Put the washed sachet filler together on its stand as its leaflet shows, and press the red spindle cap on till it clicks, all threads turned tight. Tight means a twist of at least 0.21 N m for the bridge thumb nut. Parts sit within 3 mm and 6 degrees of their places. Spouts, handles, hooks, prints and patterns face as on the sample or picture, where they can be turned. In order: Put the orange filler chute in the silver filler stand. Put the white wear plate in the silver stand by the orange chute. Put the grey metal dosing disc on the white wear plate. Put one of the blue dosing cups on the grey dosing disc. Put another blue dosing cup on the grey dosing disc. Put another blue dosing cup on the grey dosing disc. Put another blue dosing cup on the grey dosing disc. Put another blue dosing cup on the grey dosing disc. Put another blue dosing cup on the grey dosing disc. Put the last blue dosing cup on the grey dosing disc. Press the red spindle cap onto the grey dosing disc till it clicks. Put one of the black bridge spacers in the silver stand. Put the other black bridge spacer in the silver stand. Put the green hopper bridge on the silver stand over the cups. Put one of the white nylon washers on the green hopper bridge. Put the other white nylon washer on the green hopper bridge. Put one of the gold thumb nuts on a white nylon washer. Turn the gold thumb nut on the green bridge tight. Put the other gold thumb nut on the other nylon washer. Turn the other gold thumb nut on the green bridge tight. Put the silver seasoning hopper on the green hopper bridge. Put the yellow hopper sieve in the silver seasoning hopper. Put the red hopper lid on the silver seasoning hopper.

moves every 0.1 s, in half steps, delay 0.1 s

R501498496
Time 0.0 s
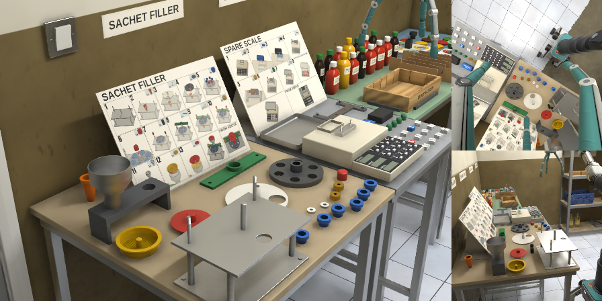C527 R595592570500600500437500422175t500404700i583548700m417548700e679543552

hold
Re505502505
R499500496e507496507
Re509490508
Re509486510
R500500498e511484510
Re512480510
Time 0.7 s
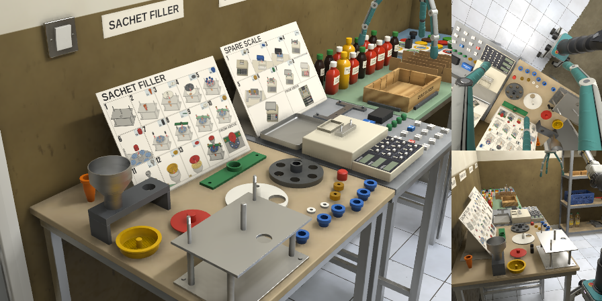C527 R595592570500600500438500422175t500404700i583548700m417548700e680541552

Re512476510
Re512472512
Re512470512
Re512470514
Re512472514
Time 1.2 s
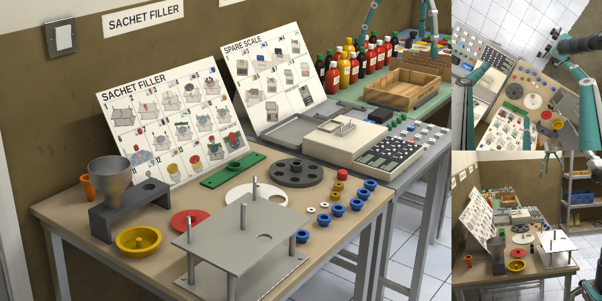C527 R595592571500600500437501422175t500404700i583548700m417548700e681534554

Re512472514
R501496496e510474514
Re510476512
Re508480512
Re509484510
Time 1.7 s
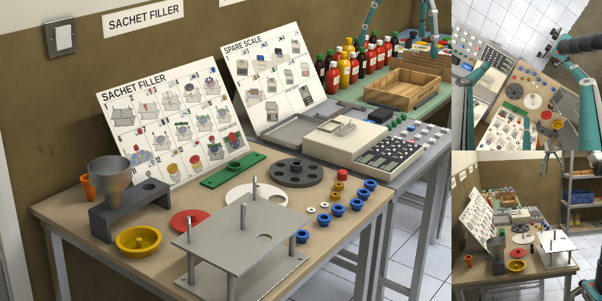C527 R596592571501600500438500422175t500404700i583548700m417548700e683526556

R499496496e509488510
Re507494507
hold
R501496496
hold
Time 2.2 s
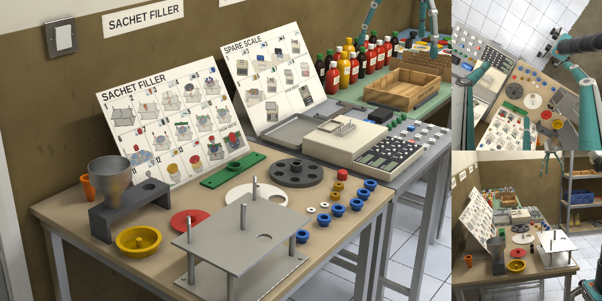C527 R595592570500600500438500422175t500404700i583548700m417548700e683522557

hold
B501499502
B502496510
B506490522
B509484536
B513478548
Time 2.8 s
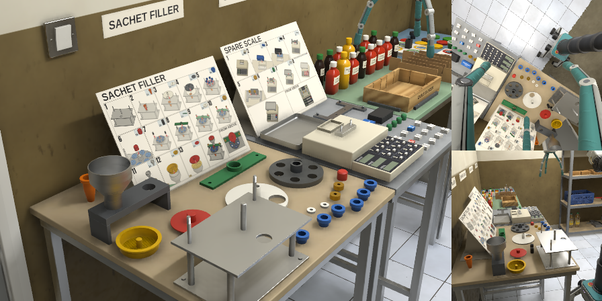C527 R592591571500600501440501420175t500404700i583548700m417548700e680522561

B516473558
B519470566
B520468573
B522467577
B522467578
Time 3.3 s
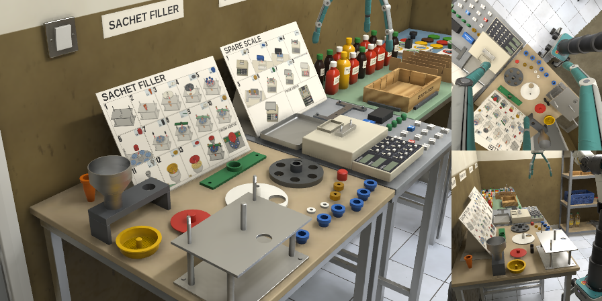C527 R567592582500600500459500409175t500404700i583548700m417548700e655523590

B522468576
B520469572
B519471566
B516475558
B513480547
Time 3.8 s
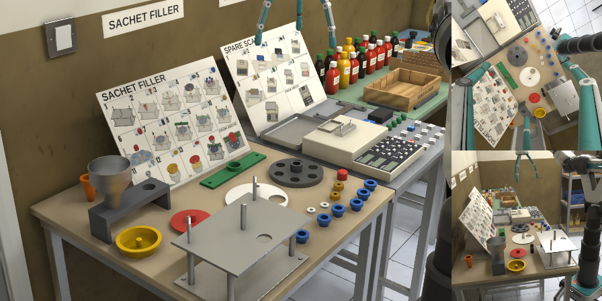C527 R533592584500600500485500401175t500404700i583548700m417548700e615522615

B509485535
B505490521
B502496509
hold
hold
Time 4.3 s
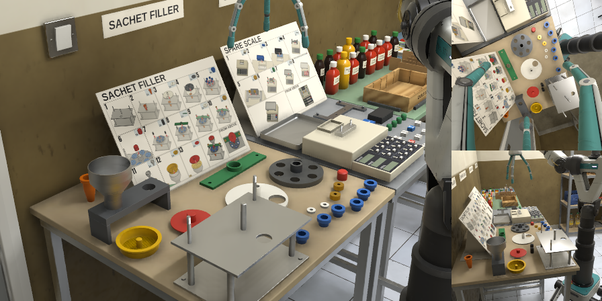C527 R519592582500600500496500400175t500404700i583548700m417548700e597521623

hold
hold
hold
hold
hold
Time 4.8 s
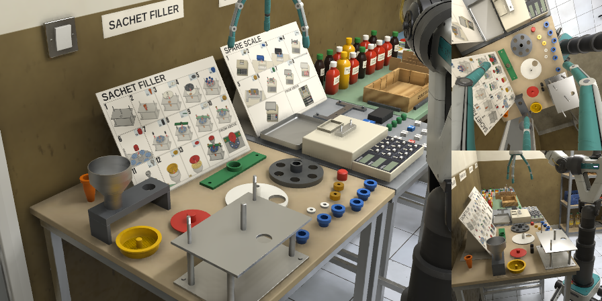C527 R519591582500600500496500400175t500404700i583548700m417548700e597522623

hold
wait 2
R502498500
R501498506498500502500
R499500516497500504500
R498502526495500505500e521532522
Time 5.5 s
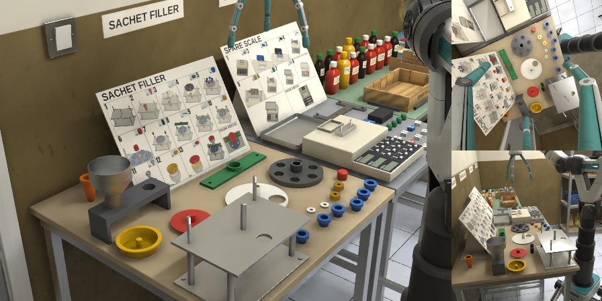C527 R519592583500600500496500400175t500404700i583548700m417548700e598523623

R498504538493500505500e526540525
R496506546491498507500e530550529
R495512554488496508500e531564534
R492520560488496510500e531574536
R491528563486494510500e528584537
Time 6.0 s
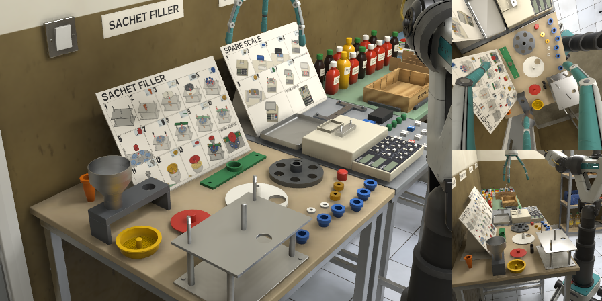C527 R517593591496600494497494400175t500404700i583548700m417548700e603530628

R488538563484492510500e522594536
R484548558484488510500
R477560551484484510500
R471568542484480512500e491616529
R465578529484476512500e476622524
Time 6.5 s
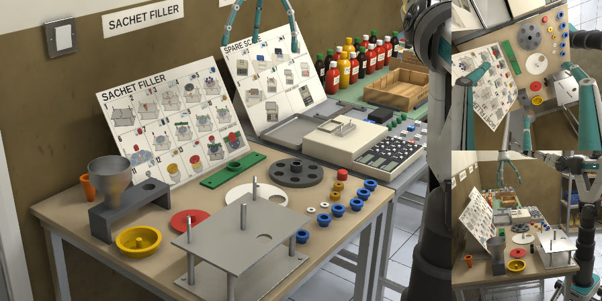C527 R513603605489597480506481402175t500404700i583548700m417548700e606554637

R455584513484472510500e462624520
R444588497486466510500
R433588479488462508500
R427586462492458509500e420592495
R420580446494454509500e407574487
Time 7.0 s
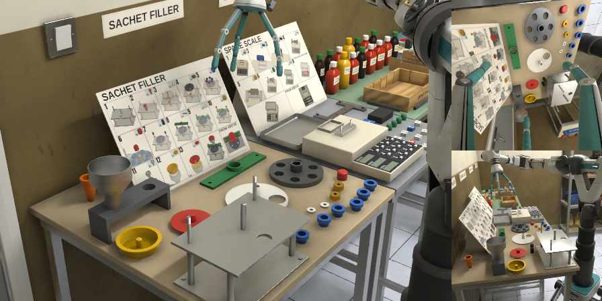C527 R504620606488594467527471408175t500404700i583548700m417548700e597575639

R416570433498450510500e398554479
R412560420502446511500e387546471
R411550414506444511500e382534464
R412538410510444512500e381518458
R415526411514444512500e386500455
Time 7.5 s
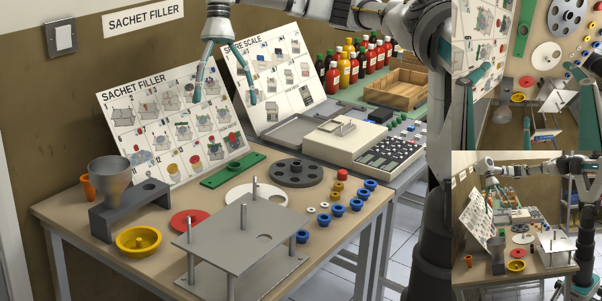C527 R486635592496592462561472425175t500404700i583548700m417548700e574589634

R421514412518446511500e387490449
R426504419520448512500e395474448
R431496426523450510500e402468445
R436488437525452510500e410460444
R442482446525456510500e422460446
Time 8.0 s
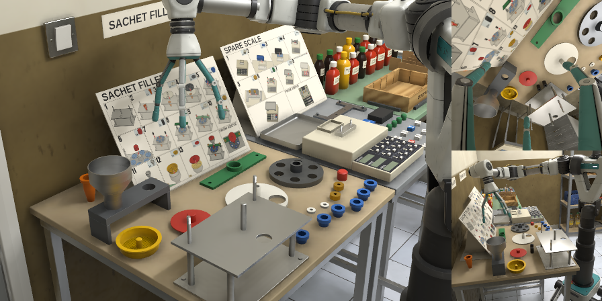C527 R469640576503596473587485453175t500404700i583548700m417548700e550586623

R449476455525462510500e433456450
R456474462523466508500e445454454
R463474469521472508500e454454460
R469476477519476505500e465464466
R476478484515482505500e474470473
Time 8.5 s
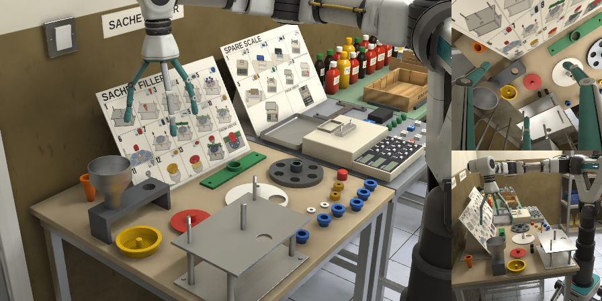C527 R457636567502600491598496478175t500404700i583548700m417548700e535576612

R484482487512488504500
R491488492508492503500
hold
hold
R503496496
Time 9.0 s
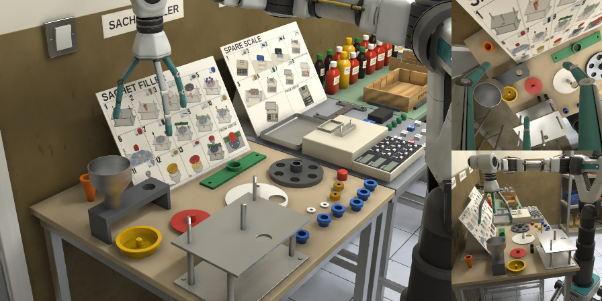C527 R453633566500600500599500487175t500404700i583548700m417548700e531572608

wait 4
R503496496
R505494497
hold
hold
hold
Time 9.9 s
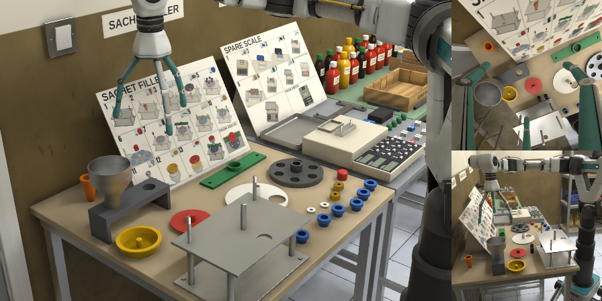C527 R453633566500600500599500488175t500404700i583548700m417548700e531572608

R492480497502494500500t500501500i499500500m501500500
R480466497506488499500t500507500i494497500m506497500
R452462498512472500500t500512500i490494500m510494500
R427474500518456501500t500511500i490494500m510494500
R403486500522442502500t500511500i491494500m509494500
R390494502526434504500t500511500i491494500m509494500
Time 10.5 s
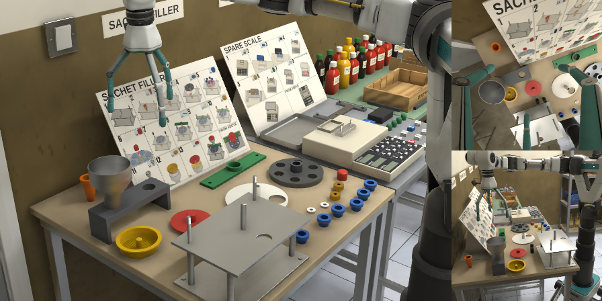C527 R447628566500600505600500501155t500416700i573542700m427542700e526568601

R386498503527432509500t500511500i491495500m509495500
R386500505526430512500t500511500i490495500m510495500
R395508507524436514500t500511500i490495500m510495500
R408518507520442513500t500511500i490495500m510494500
R428540506516456511500t500511500i490494500m510494500
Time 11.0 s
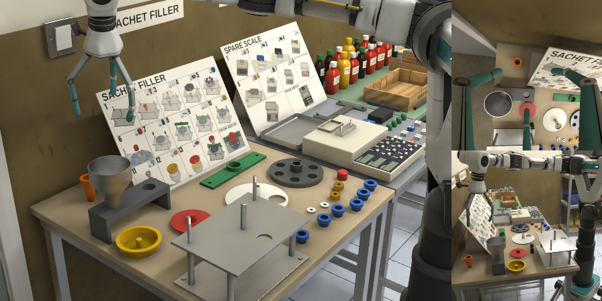C527 R422628568489597520588500548119t500434700i558533700m443533700e514564581

R449560504511466510500t500511500i490494500m510494500
R469586501507480507500t500511500i490494500m510494500
R484606501503488505500t500512500i490494500m510494500
R494618499t500512500i490494500m510494500
R500620498t500512500i490494500m510494500
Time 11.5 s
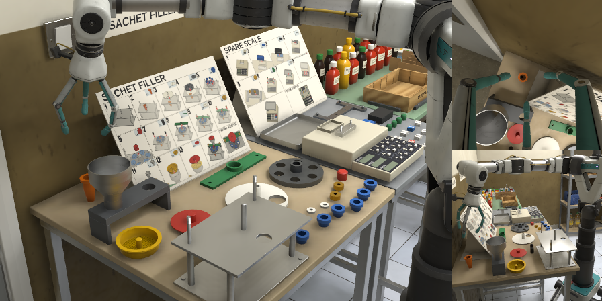C527 R410642570479595524574499567082t500453700i541524700m459524700e512571576

R503612496t500511500i489494500m510494500
R504602499500500502500t500509498i489494498m511494498
R500584502t500502500i499499500m502499500
R497566504t500504499i496497499m504498499
R500538502t500499501i501500501m499501501
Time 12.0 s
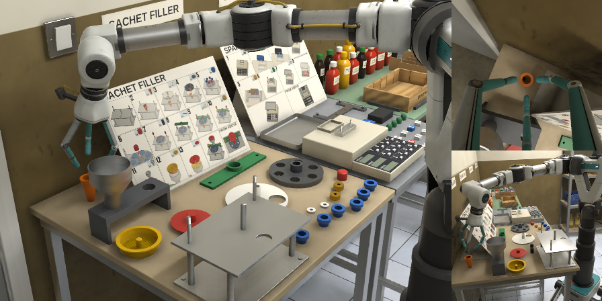C527 R409665570478595524573500568048t500469699i527515699m473515699e511583574

R502518500
hold
hold
hold
hold
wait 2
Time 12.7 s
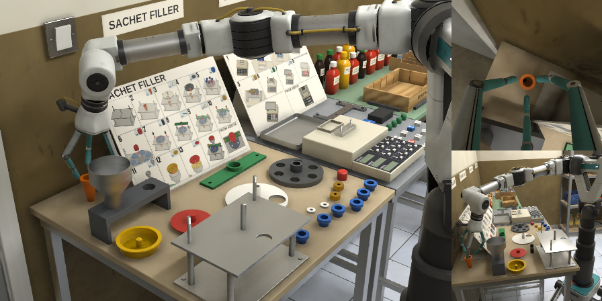C527 R408671571478595524573500568050t500468700i527515700m473516700e511586572

R502506502
R501518508t500503500i497499500m503498500
R498530510t500505500i495497500m505497500
R499530508t500506500
R500522502t500506500i495497500m505497500
Rt500506500i495497500m505497500
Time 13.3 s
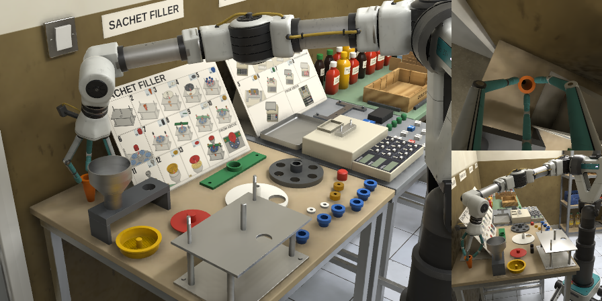C527 R407676573478595524573500568039t500474700i523513700m477513700e510589570

Rt500506500i495497500m505497500
Rt500500499m500499500
Rt500499499i494497499
hold
Ri494497499
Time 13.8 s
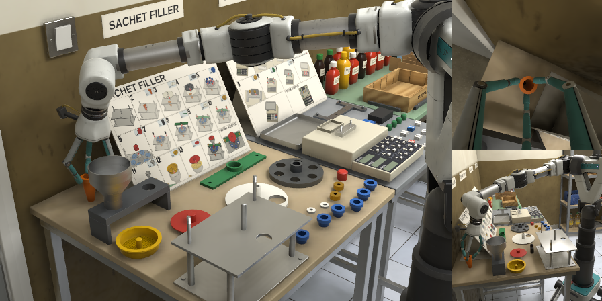C527 R407676573478594524573500568035t500476699i520511700m479512700e510589569

Rt500500501
R507486495t500504499i494497498m507497498
R512466490t500510497i487494496m514493496
R514438486t500516495i480489493m521489493
R517416485t500510497i485491494m514493495
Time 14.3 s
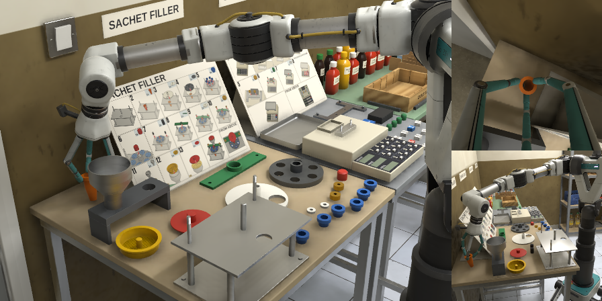C527 R408674572478594524573500568030t500478699i519511700m481510699e511588570

R517398485t500508498i485490494m512495496
R514380488i485489494
R523372482m512496497
R544376469
R565386450
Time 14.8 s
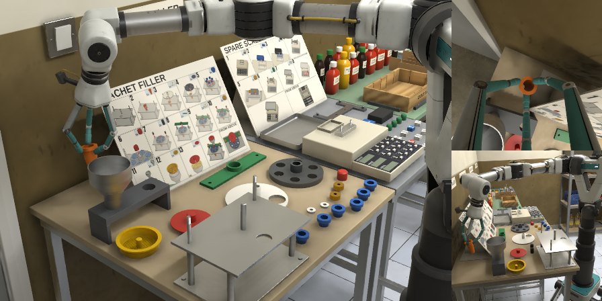C527 R411652569477594524573500568030t500478699i519511700m482510699e512577578

R579396440t500509498i485488494m513495497
R588408432t500511497i483487493m515494495
R596420425t500512497i481486492m517493495
R605440420t500513496i479485491m517493494
R609462415
